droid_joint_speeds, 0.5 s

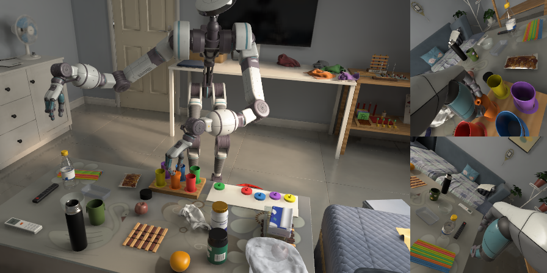R joints 19 51 47 89 60 -73 -16, 518 -851 355, 7 -1 -100, 96 -25 7, 27, tips 21 25 153, 22 90 154, 9 54 93. L joints 74 9 -65 82 33 -58 12, 708 -216 129, 0 0 -100, -64 76 0, 23, tips 21 -36 153, 30 -80 154, 6 -80 154. Torso joints 347. Camera 2145 -167 967, -91 7 -41, 6 100 3

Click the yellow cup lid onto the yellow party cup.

[-0.01, 0.00, 0.01, 0.01, 0.00, 0.00, 0.00, 0.78, 0.000, 0.000, 0.000, 0.000, 0.000, 0.000, 0.000, 0.000, 0.000, 0.03, 0.13, 0.08, 0.24, 0.03, -0.18, 0.07, 0.65, 0.000, 0.027, 0.000, 0.000, -0.019, 0.002, 0.000, -0.021, 0.000, 0.001]
